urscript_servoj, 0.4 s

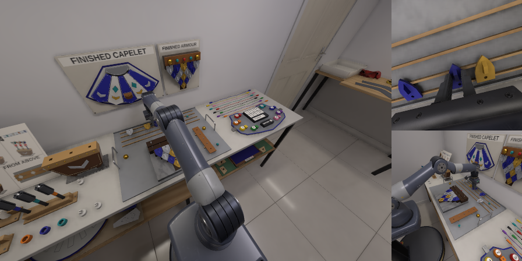R joints -3 73 25 0 74 4, 758 37 39, 14 1 -99, 1 100 1, 21. Torso joints 468. Base. Camera 13 115 675, 61 -33 -72, -48 -88 0
servoj([-0.0526, 1.2705, 0.4443, 0.0013, 1.2888, 0.0630])
rq_move(206)
set_torso([0.468])
set_base([0.000, 0.000, 0.0000])

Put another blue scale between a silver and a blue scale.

servoj([-0.0520, 1.2704, 0.4473, 0.0007, 1.2866, 0.0622])
rq_move(239)
set_base([0.000, 0.000, -0.0001])
